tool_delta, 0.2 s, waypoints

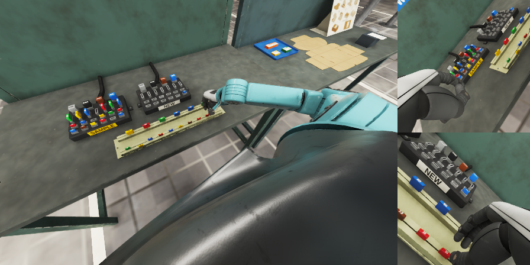R 48 473 434, -3 100 7, -47 -8 88, 15, tips 15 32 124, 24 62 125, 7 62 125. L -428 290 -6, 0 100 0, 21 0 -98, 0, tips 33 -78 95, 29 -110 121, 6 -40 64. Base. Camera 528, 0 84 54, 100 0 0

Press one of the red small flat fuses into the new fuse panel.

R499494503501500500499t499500500i500500500m500500500 L500500500500500501500t500500500i500501500m500500500 B501500500
